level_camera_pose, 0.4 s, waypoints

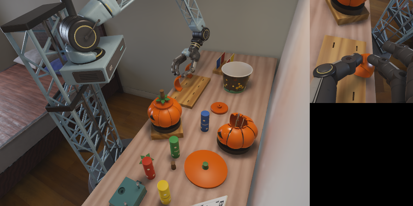R 83 668 1060, -52 64 -57, -83 -21 51, 9, tips 0 -10 175, 30 51 178, 0 22 178, -30 50 178. Base. Camera 818, -9 64 77, 99 14 0
R521667515448564443417479551009t500500500i500500500m500500500r500500500 B500500500

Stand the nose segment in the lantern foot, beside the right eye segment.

R521668515449563442416480551008i500501501m500497501
